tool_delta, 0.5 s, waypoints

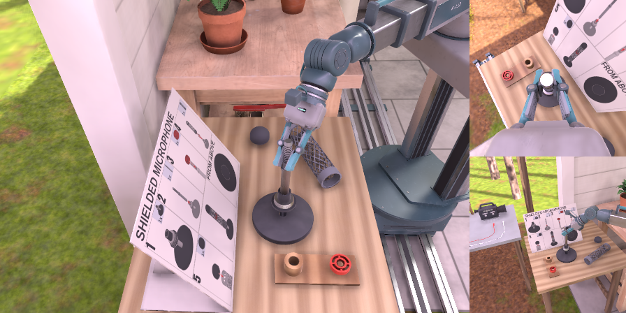R 79 584 555, -39 69 -60, -84 0 55, 15. Camera 794, -3 71 70, 100 4 0

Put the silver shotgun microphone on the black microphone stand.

R498500503500498500485
